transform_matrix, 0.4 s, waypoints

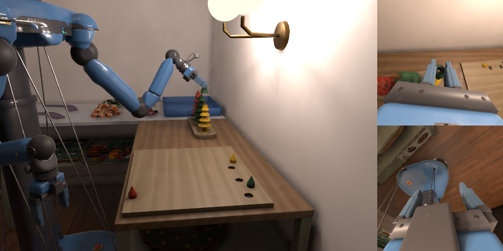R 202 -227 763, 0 0 -100, -8 -100 0, 94. L 566 522 1085, 77 6 -64, 8 -100 0, 23. Base. Camera 794 -829 1276, -22 93 -29, 97 23 1
right matrix: 0.996 -0.084 -0.003 0.202 -0.084 -0.996 -0.003 -0.227 -0.003 0.003 -1.000 0.763; gripper: 0.094
left matrix: 0.638 0.084 0.765 0.566 0.055 -0.996 0.064 0.522 0.768 0.001 -0.640 1.085; gripper: 0.023
base: 0.000 0.000 0.000

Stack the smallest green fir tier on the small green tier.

left matrix: 0.624 0.232 0.746 0.531 0.149 -0.973 0.177 0.628 0.767 0.001 -0.642 1.098; gripper: 0.000
